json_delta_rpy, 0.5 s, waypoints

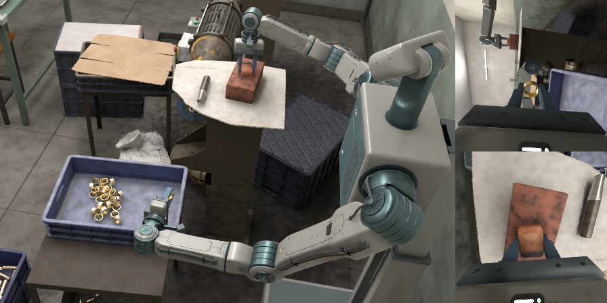R 481 -660 991, -3 14 -99, 98 17 0, 43. L 650 -48 871, -9 -99 -14, 0 14 -99, 31. Camera 400 993 2103, 5 -72 -69, -99 -15 8

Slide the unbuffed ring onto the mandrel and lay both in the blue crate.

{"right": {"position": {"x": 0.4, "y": -0.3, "z": -0.9}, "rotation": {"roll": 0.2, "pitch": 0.0, "yaw": 0.0}, "grip": 0.60}, "left": {"position": {"x": 0.0, "y": 0.2, "z": -0.1}, "rotation": {"roll": -0.1, "pitch": 0.0, "yaw": 0.0}, "grip": 0.00}}
